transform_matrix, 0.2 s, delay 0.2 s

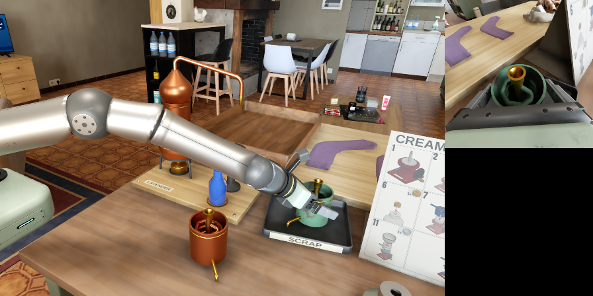R 759 518 41, 57 62 -54, 73 -68 0, 110. Base. Camera 834 -179 499, -42 80 -43, 88 47 3
matrix: 0.364 0.734 0.573 0.759 0.396 -0.679 0.618 0.518 0.843 0.002 -0.538 0.041; gripper: 0.110
base: 0.000 0.000 0.000

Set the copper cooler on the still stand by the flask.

matrix: 0.364 0.734 0.573 0.744 0.397 -0.679 0.618 0.500 0.843 0.003 -0.538 0.056
